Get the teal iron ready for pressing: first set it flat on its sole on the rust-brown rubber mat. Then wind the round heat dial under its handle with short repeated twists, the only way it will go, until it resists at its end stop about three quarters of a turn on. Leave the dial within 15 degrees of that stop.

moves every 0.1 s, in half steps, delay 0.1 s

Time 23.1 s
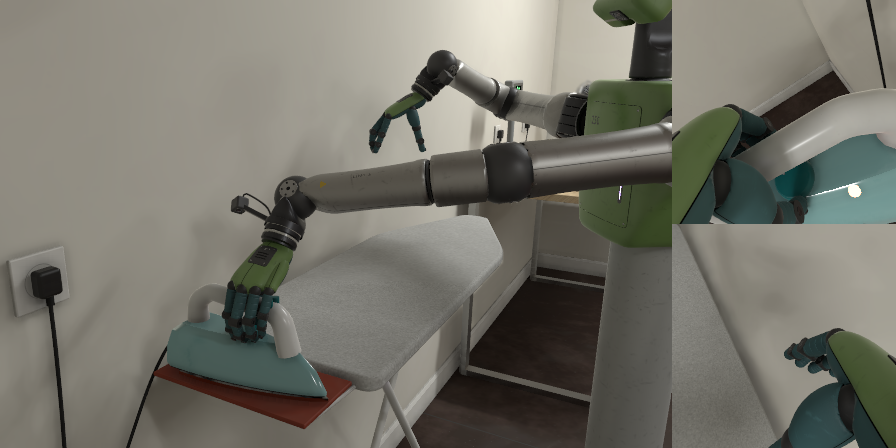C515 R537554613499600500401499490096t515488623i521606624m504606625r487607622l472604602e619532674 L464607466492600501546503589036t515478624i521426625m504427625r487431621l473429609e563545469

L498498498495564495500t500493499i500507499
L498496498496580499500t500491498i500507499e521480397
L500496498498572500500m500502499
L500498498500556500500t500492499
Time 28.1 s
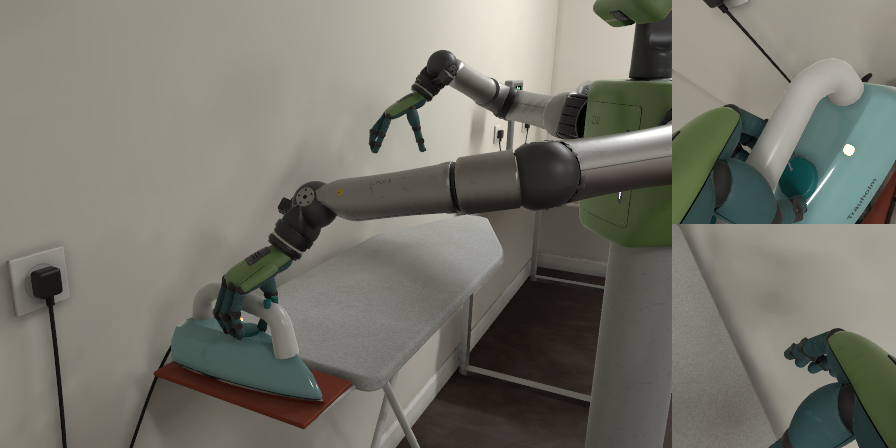C515 R537554613499600500401499490096t515488623i521606624m504606625r487607622l472604602e619532674 L464607466496600499594504535030t514477624i522429626m504433625r487436622l473435610e568542445

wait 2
L500498498500496500500t502484497i499511498m500502499
L500496498500494500500t501493499i499505500m500501500
L498496500500492500500t500501500i500499500m500499500
L500496500500486500500r500499500l500499500
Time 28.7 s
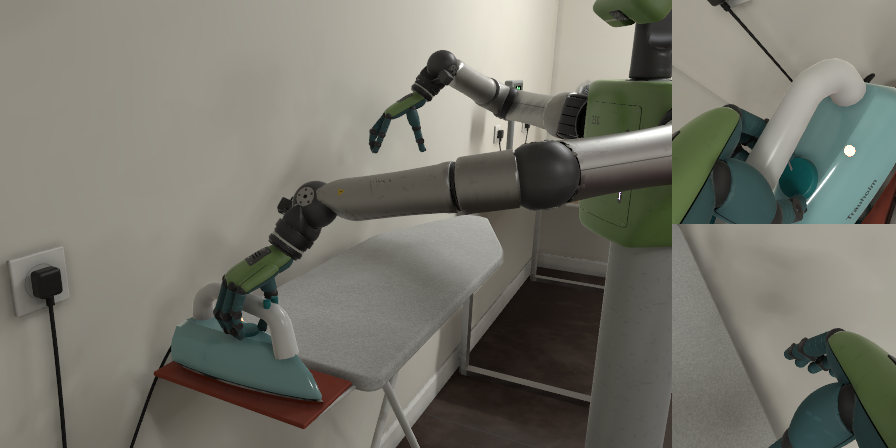C515 R537554613499600500401499490096t515488623i521606624m504606625r487607622l472604602e619532674 L464607466496600499593504537031t515477625i522429626m504433625r487436622l473435610e568542445

L500498500502470500500t500501499i500498499m500497500r500498500l500498500
L500502502502454500500t500502500i500497500m500497500r500497500l500497500
L501506506502440498500t500504500i500496500m500496500r500495500l500495500
L501506504502432500500t501507500i500494500m500492500r500488500l500488500
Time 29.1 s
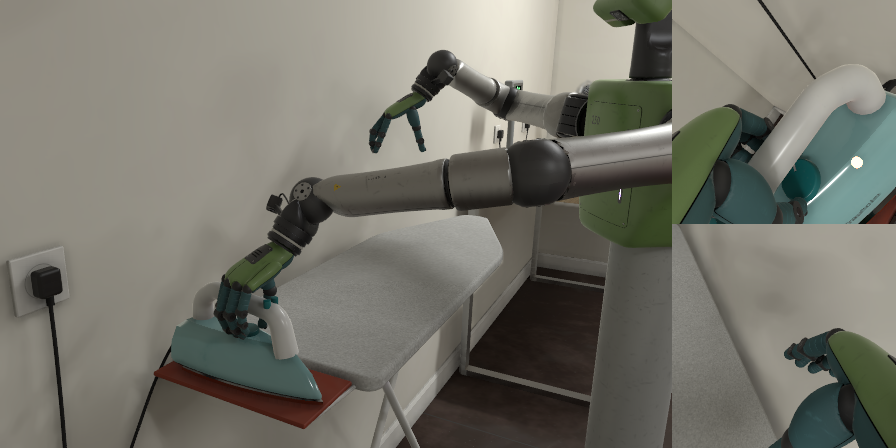C515 R537554613499600500401499490096t515488623i521606624m504606625r487607622l472604602e619532674 L464606466496600500583504556035t514479624i522427625m504431625r487434622l473433610e566542450

L503502503504438501500i499497500r500489500l500488500
L502500502505454503500t501502500
L502502500503474503500
Lt500499500
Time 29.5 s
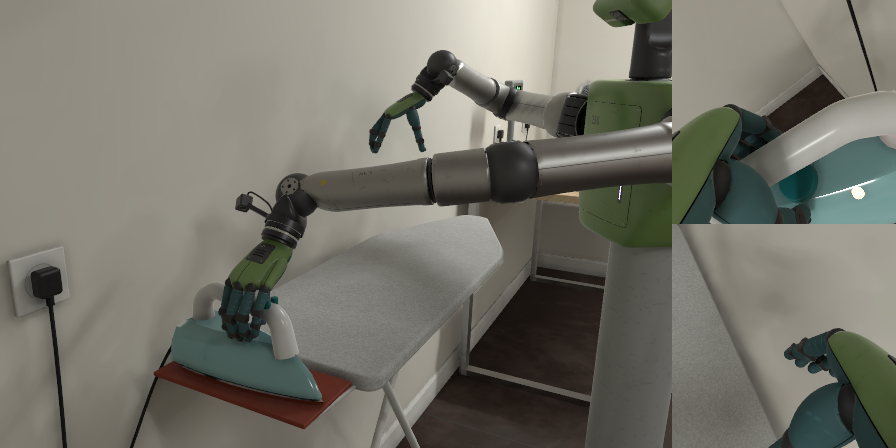C515 R537554613499600500401499490096t515488623i521606624m504606625r487607622l472604602e619532674 L464606466494600501551502586048t515485624i521422626m504423625r487423622l473420610e563545467

hold
hold
L500502502497508497500t500497500i500503500m500502500r500503500l500501500
L501504504497514495500t500491500i500509500m500508500r500508500l500507500
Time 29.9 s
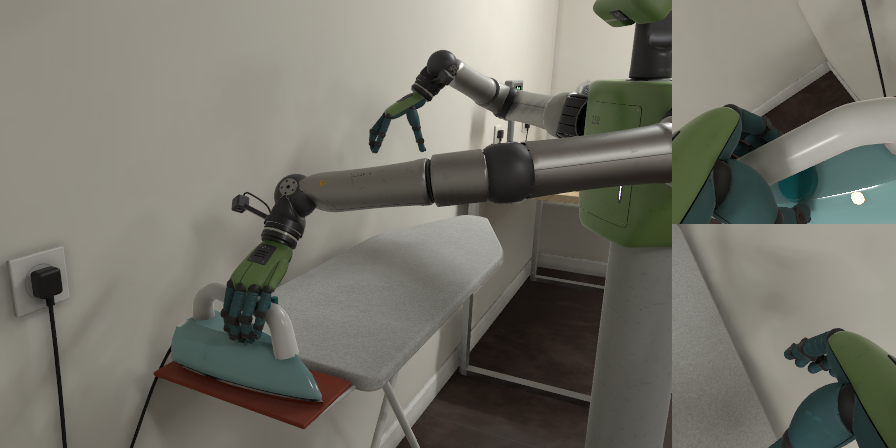C515 R537554613499600500401499490096t515488623i521606624m504606625r487607622l472604602e619532674 L464607466494600501548502588047t515484624i521422626m504423625r487422622l473420610e563545468

L500504502497510497500t500488500i500512500m500511500r500512500l500510500
Lt500499500i500502499m500499500r500506500l500507500
Lt500497499i500502499m500497500
L500502500500504500500t501492498i500504498m500498499
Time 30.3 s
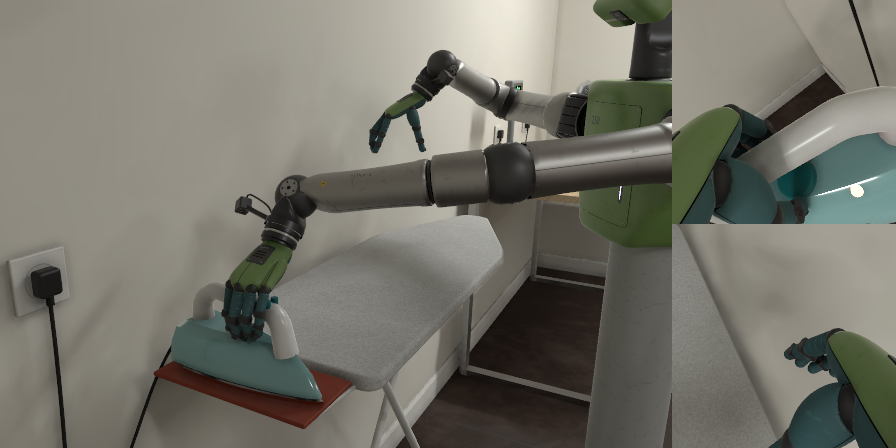C515 R537554613499600500401499490096t515488623i521606624m504606625r487607622l472604602e619532674 L464607466496600499553503585035t515479625i521428626m504430625r487432622l473428610e563545467

L498500500500520500500t501490498i500506499
L498498498498540500500t501490499i500508499m500503500l500501500e510482432
L497498497498564500500r500502500l500503500e517478406
L499496496498580500500t502490498i500508499m500502500e525486405
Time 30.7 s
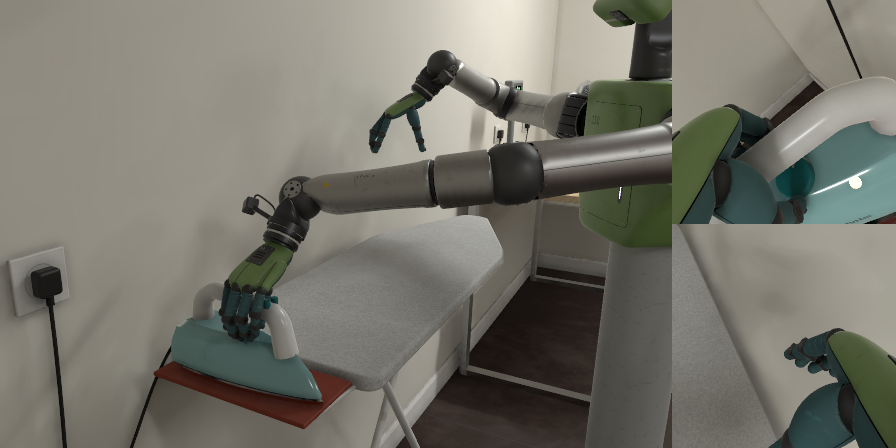C515 R537554613499600500401499490096t515488623i521606624m504606625r487607622l472604602e619532674 L464607467496600499566503575034t514477624i521427625m504428624r487431622l473429610e564544460

L500496498498576500500i500509499m500502500r500502500l500503500e524496423
L498498500500556500500t501490498m500502500r500502500e518502451
L498500500500530500500
Lt501495499i500507498m500499500
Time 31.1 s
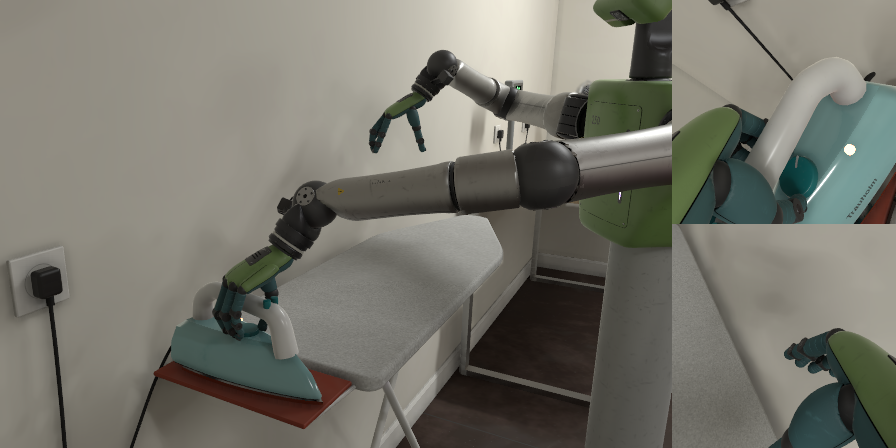C515 R537554613499600500401499490096t515488623i521606624m504606625r487607622l472604602e619532674 L464607466496600499594504533032t515476624i521428626m504431625r487434622l473432610e568542444

L500500502500502500500t501496499m500499500
Li499506499
hold
Lt501496499i500505499
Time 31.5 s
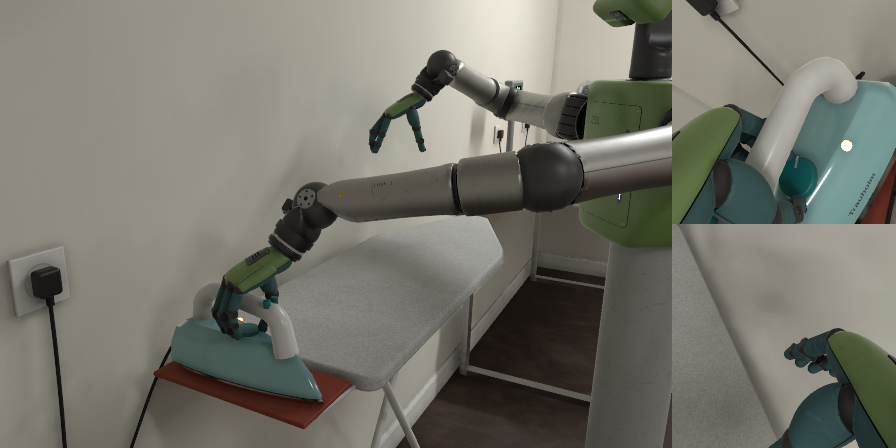C515 R537554613499600500401499490096t515488623i521606624m504606625r487607622l472604602e619532674 L464607466496600499596504529033t514477624i521428626m504430625r487435622l473432610e568542443

L500498500502498500500t501499500i500502500
L500496500502494500500t500501500i501500500r500499500l500499500
L500496500500490500500t500501500i500499500m500498500r500498500l500498500
L500498500500486500500t500502500i500498499m500497500r500497500l500497500
L500502500500472500500t500503500i500497500m500497500r500497500l500497500
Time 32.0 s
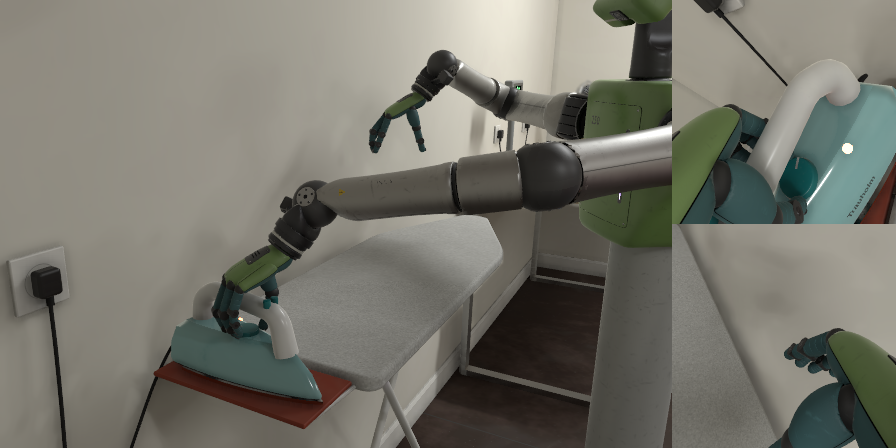C515 R537554613499600500401499490096t515488623i521606624m504606625r487607622l472604602e619532674 L464606466496600500594504533034t514478624i521427626m504430625r487434622l473432610e568542444

L502502500502456500500t500506500i500495500m500494500r500492500l500492500
L502502502502440500500i500497500r500490500l500490500
L500504502502430500500t501503500
L501502504502436500500
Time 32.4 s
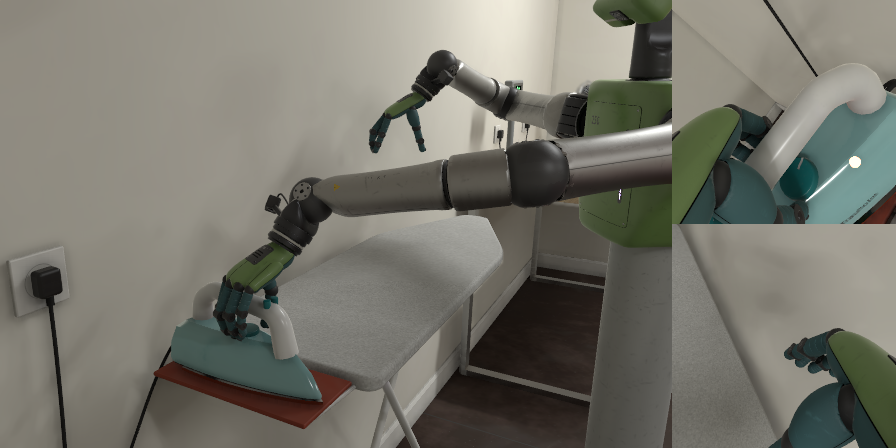C515 R537554613499600500401499490096t515488623i521606624m504606625r487607622l472604602e619532674 L464606466496600500580503560045t514483624i521422626m504424625r487426622l473423610e566542451

L500500502500452498500
L502502500500474498500
hold
L500500498
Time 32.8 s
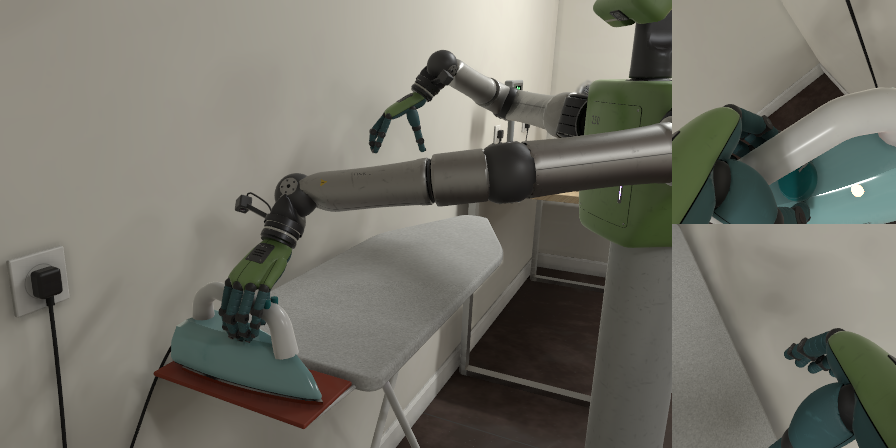C515 R537554613499600500401499490096t515488623i521606624m504606625r487607622l472604602e619532674 L464607467497600500553502584046t515484624i521422625m504423625r487422622l473420610e563545468

hold
hold
hold
hold
L500502502t500494500i500506500m500505500r500506500l499503500
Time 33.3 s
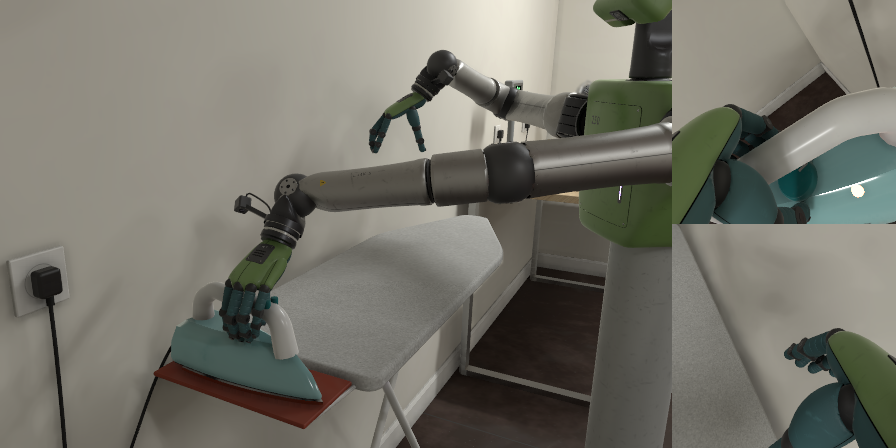C515 R537554613499600500401499490096t515488623i521606624m504606625r487607622l472604602e619532674 L464607466497600500553502585046t515484624i521422625m504423625r487422622l473420610e563545468

L500504500t500489500i500511500m500510500r500511500l499509500
L500504500t500488500i500512500m500511500r500512500l500510500
Lt500498500i500500499m500498500r500503500l500505500
Lt501493498i500502498m500496499
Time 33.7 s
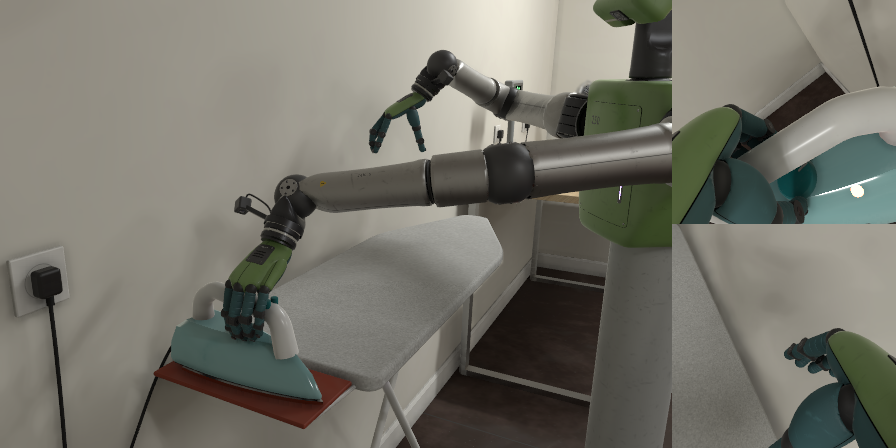C515 R537554613499600500401499490096t515488623i521606624m504606625r487607622l472604602e619532674 L464607466496600499553502585033t515478625i521428626m504431625r487433622l473429610e563545468

L500502502500502500500t502487497i499506498m500498499
L500500500500510500500
L500500498498524500500t502487498i499510499m500504500r500502500l500502500e504486454
L499498496498540500500t502488497i500512498
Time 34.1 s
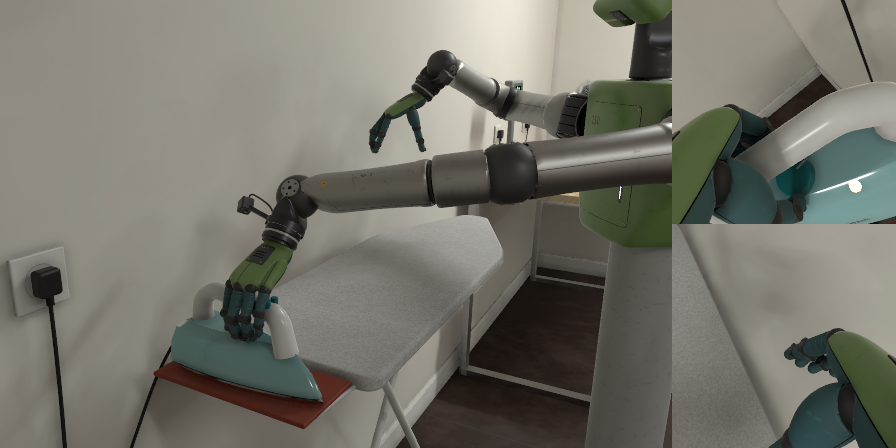C515 R537554613499600500401499490096t515488623i521606624m504606625r487607622l472604602e619532674 L465607467497600499558502581033t515476624i521426625m504428624r487431622l472429610e563545466

L499498496498554500500t502487497m500503500r500503500l500503500
L497498497498562500500t502486497i500512498m500503500
L498496498498564500500
L498498498500554500500
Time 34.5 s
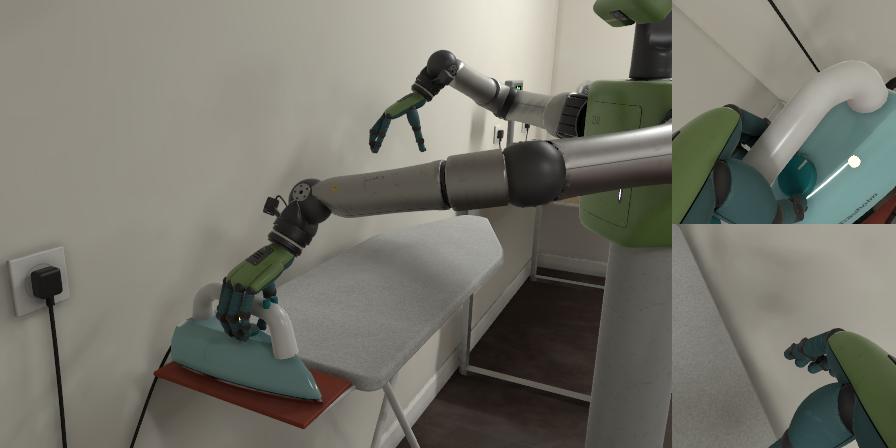C515 R537554613499600500401499490096t515488623i521606624m504606625r487607622l472604602e619532674 L464607466497600499585504552032t516476624i521427626m504432625r487434622l472432610e566542451

L498498500500540502500t500484496i500513497r500502500l500502499e511496467
L498498500500522502500
hold
L500500500
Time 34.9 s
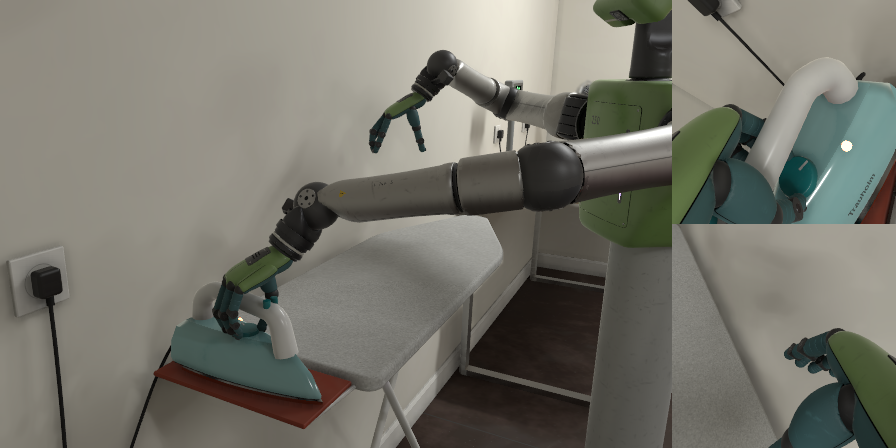C515 R537554613499600500401499490096t515488623i521606624m504606625r487607622l472604602e619532674 L464607466496600499596504529031t515476624i521428626m504432625r487435622l473434609e568542443

hold
Lt501488497i500509498
L500498500500498500500t500496500i500503500
L500496500500494500500t500501500i500499500m500499500r500499500
L500496500500492500500t500502500i500499500m500498500r500498500l500498500
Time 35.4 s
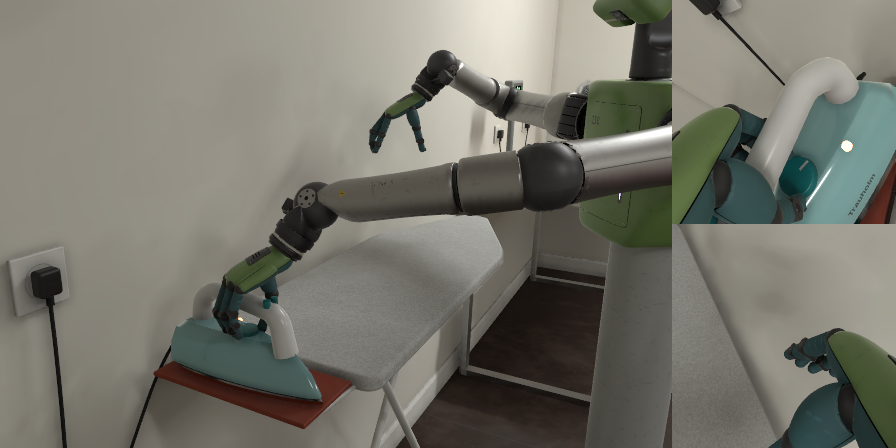C515 R537554613499600500401499490096t515488623i521606624m504606625r487607622l472604602e619532674 L464607466496600499595504530032t514476624i521427626m504432625r487436622l473434609e569542443

L500498502502486500500t500502500i500498500m500497500r500497500l500497500
L500502502502472500500t500502500i500497500m500497500r500497500l500497500
L500502502502456498500t501506500i500494500m500493500r500490500l500490500
L502504500502440498500t501506500i500496500r500489500l500490500
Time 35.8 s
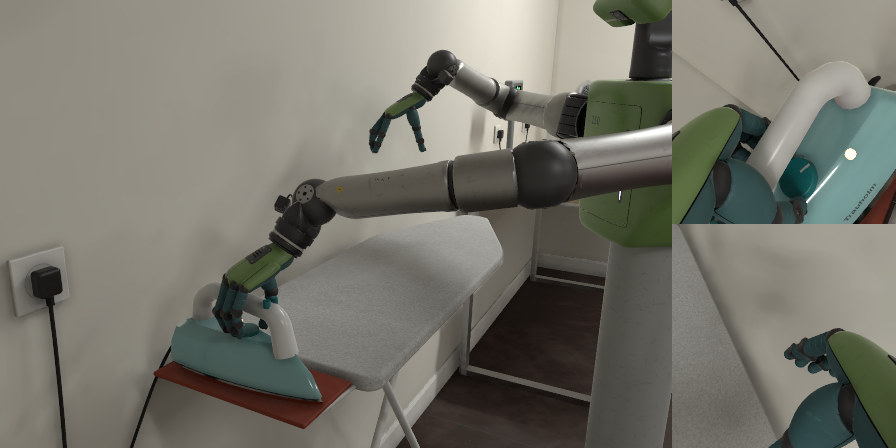C515 R537554613499600500401499490096t515488623i521606624m504606625r487607622l472604602e619532674 L464606466496600500589504546037t514479624i521424626m504429625r487432622l473430609e567542446

L502504502502430500500i500499500l500492500
L500502502500438500500m500498501l500496500
L501500504500452500500
L500502502500474500500m500499500
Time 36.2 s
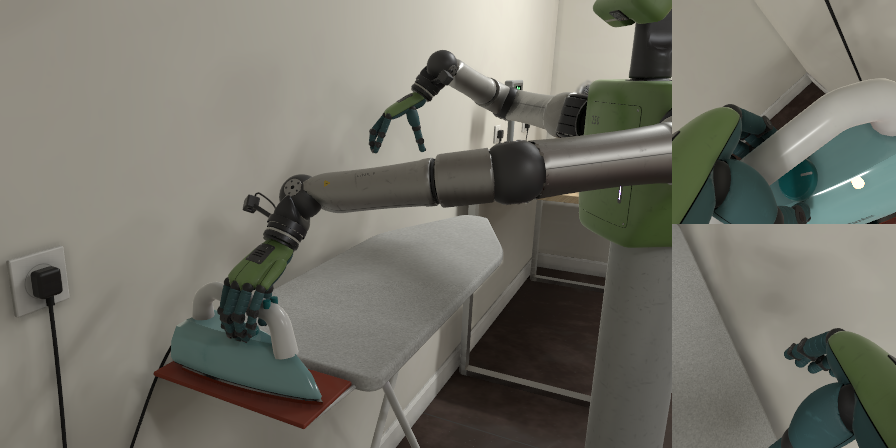C515 R537554613499600500401499490096t515488623i521606624m504606625r487607622l472604602e619532674 L464606466496600500559503580046t515484624i521422626m504423625r487422622l473420609e563544461

L500502500500492500500
hold
hold
L500502500t500497500i500504500m500503500r500503500l500504500
L500504500t500491500i500509500m500508500r500509500l500510500
